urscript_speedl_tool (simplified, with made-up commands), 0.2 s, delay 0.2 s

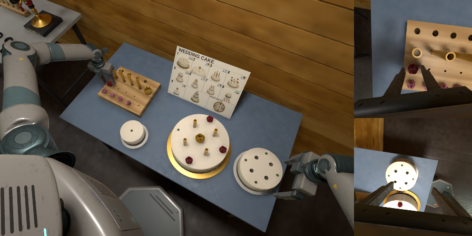R 374 819 144, -12 99 7, -48 0 -88, 128. L -455 1039 768, 0 100 0, 97 0 -24, 52. Base. Camera 1116, -3 90 44, 100 3 0

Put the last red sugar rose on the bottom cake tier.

right: speedl(in_tool([0.000, 0.000, 0.000, 0.00, 0.00, 0.00]), a=5)
right: rq_move(0)
left: speedl(in_tool([-0.002, -0.001, 0.005, 0.00, 0.00, 0.00]), a=5)
left: rq_move(152)
set_base([0.000, 0.000, 0.00])
